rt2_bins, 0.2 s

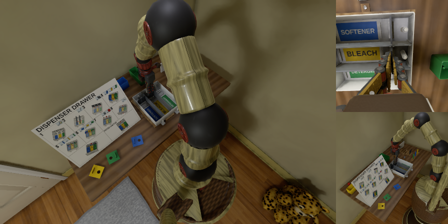R 539 -152 88, -1 0 -100, 100 1 -1, 3. Base. Camera 27 146 857, 36 -32 -87, -66 -75 0

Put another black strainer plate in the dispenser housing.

0 130 128 128 128 128 128 255 128 128 128
